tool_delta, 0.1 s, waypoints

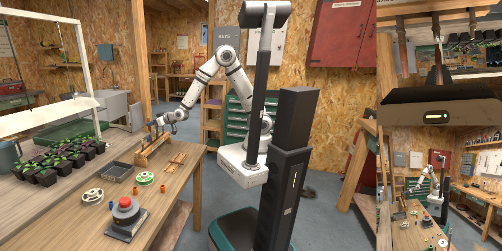R -237 398 1092, -88 35 33, -36 1 -93, 14. Base. Camera 1401, 0 35 94, 100 1 0

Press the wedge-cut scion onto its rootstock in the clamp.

R504501499500501500486 B499500500
